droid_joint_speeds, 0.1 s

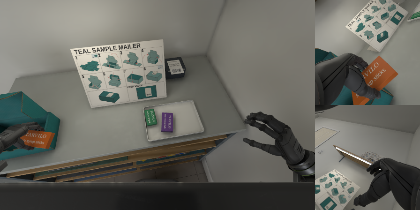R joints -49 13 45 138 138 -62 -80, 264 -252 285, 61 67 -43, 33 28 90, 71, tips 12 -3 104, 18 80 105, 3 81 105, -11 81 102, -23 81 89. L joints -56 40 49 120 81 -46 -30, 301 465 132, 17 -3 -99, -97 19 -17, 55, tips 13 -1 105, 18 -69 106, 3 -68 105, -11 -67 102, -23 -66 92. Torso joints 849. Base. Head 0 57. Camera 119 1 646, 54 0 -84, 0 -100 0

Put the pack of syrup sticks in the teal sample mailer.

[0.00, 0.00, 0.00, -0.01, 0.00, -0.01, -0.01, 0.12, 0.000, 0.000, 0.000, 0.000, 0.000, 0.000, 0.000, 0.000, 0.000, 0.000, 0.000, 0.000, 0.000, 0.000, 0.000, 0.49, 0.27, 0.07, -0.68, -0.30, -0.34, 0.29, 0.50, 0.000, 0.000, 0.000, 0.000, 0.000, 0.000, 0.000, 0.000, 0.000, 0.000, 0.000, 0.000, 0.000, 0.000, 0.000, 0.002, 0.000, 0.000, 0.00, 0.00, 0.00]
